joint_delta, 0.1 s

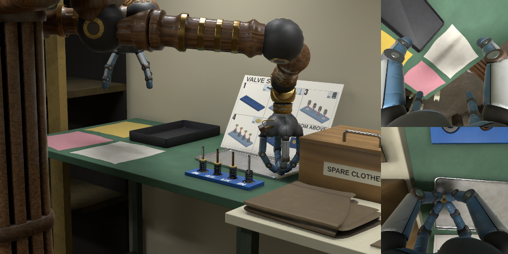R joints 63 88 -110 99 85 -71 -7, 659 -423 865, 0 0 -100, 71 70 0, 17, tips 0 -20 177, 18 0 175, 0 16 175, -17 0 175. L joints -61 91 83 120 -94 -96 31, 587 199 1094, 0 0 -100, 0 -100 0, 195, tips 0 110 179, 110 0 179, 0 -110 179, -110 0 179. Torso joints 341. Base. Camera -951 -1441 1377, 74 64 -20, 66 -75 0

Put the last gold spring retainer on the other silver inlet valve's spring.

R501503503503503497500501t500500499i500500501m500501501r500500501 B500500500
